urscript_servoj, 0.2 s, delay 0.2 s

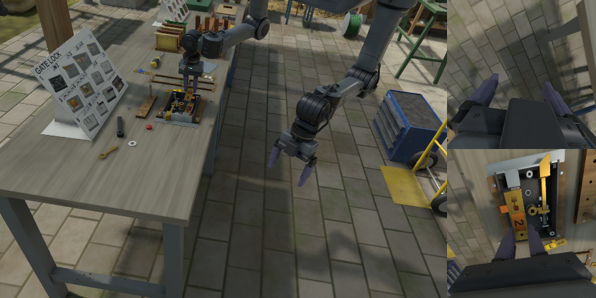R joints -20 5 0 112 64 -95 81, 272 -338 95, 0 -1 -100, 59 -81 0, 28. L joints -5 0 1 106 2 -91 -3, 440 253 143, 18 0 -98, 0 -100 0, 94. Torso joints 664. Base. Camera 1089 511 761, -61 -47 -64, -67 74 10
servoj([-0.3513, 0.0820, 0.0021, 1.9567, 1.1219, -1.6511, 1.4125]) # right
rq_move(180) # right
servoj([-0.0797, -0.0055, 0.0162, 1.8528, 0.0330, -1.5968, -0.0494]) # left
rq_move(0) # left
set_torso([0.664])
set_base([0.000, 0.000, 0.0000])

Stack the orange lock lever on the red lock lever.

servoj([-0.3362, 0.0186, 0.0423, 1.9195, 1.1194, -1.6042, 1.3690]) # right
rq_move(255) # right
servoj([-0.0794, -0.0058, 0.0173, 1.8525, 0.0327, -1.5965, -0.0503]) # left
set_base([0.000, 0.000, -0.0001])
